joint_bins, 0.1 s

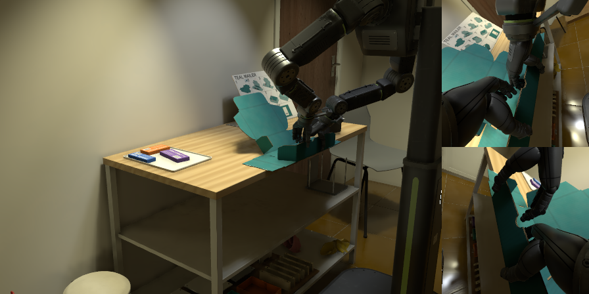R joints 7 26 -59 94 8 -45 21, 340 -30 816, -5 -5 -100, 75 66 -6, 59, tips 13 8 104, 17 82 104, 3 78 104, -10 71 102, -23 72 92. L joints 48 38 -108 107 8 -43 62, 335 58 863, -6 5 -100, -70 71 8, 65, tips 13 -2 105, 18 -78 105, 3 -80 105, -10 -81 102, -24 -81 90. Torso joints 917. Base. Camera -521 1587 1339, 62 -73 -27, -76 -64 -1

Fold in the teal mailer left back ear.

128 128 128 128 128 128 128 140 128 128 128 128 128 128 128 128 128 128 128 128 128 128 128 126 125 128 121 125 132 130 214 128 128 128 128 128 128 128 128 128 128 128 128 128 128 128 128 128 128 128
